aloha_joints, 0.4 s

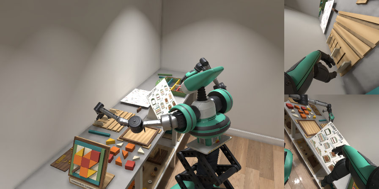R joints 86 55 -18 125 106 -107 18, 365 -178 306, -1 0 -100, 61 79 -1, 96, tips 15 -12 123, 21 106 124, 4 106 125, -13 107 122, -28 104 102. L joints 83 53 -47 44 96 -64 -93, 703 504 78, 47 25 -85, -48 88 -1, 19, tips 15 -30 125, 24 -64 126, 6 -63 126, -9 -41 66, -22 -39 60. Torso joints 159. Base. Camera -835 1221 1089, 72 -54 -43, -60 -80 0
[1.450, 0.920, -0.813, 0.767, 1.668, -1.119, -1.630, 0.19, 0.015, -0.030, 0.125, 0.024, -0.064, 0.126, 0.006, -0.063, 0.126, -0.009, -0.041, 0.066, -0.022, -0.039, 0.060, 1.496, 0.955, -0.311, 2.187, 1.847, -1.868, 0.308, 1.00, 0.015, -0.012, 0.123, 0.021, 0.106, 0.124, 0.004, 0.106, 0.125, -0.013, 0.107, 0.122, -0.028, 0.104, 0.102, 0.159, 0.000, 0.000, 0.000]

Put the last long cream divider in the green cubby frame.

[1.423, 0.897, -0.804, 0.725, 1.677, -1.107, -1.678, 0.20, 0.015, -0.030, 0.125, 0.024, -0.064, 0.126, 0.006, -0.063, 0.126, -0.010, -0.040, 0.065, -0.021, -0.039, 0.059, 1.495, 0.955, -0.311, 2.187, 1.847, -1.868, 0.308, 1.00, 0.015, -0.012, 0.123, 0.021, 0.106, 0.124, 0.004, 0.106, 0.125, -0.013, 0.107, 0.122, -0.028, 0.104, 0.102, 0.159, 0.000, 0.000, 0.000]
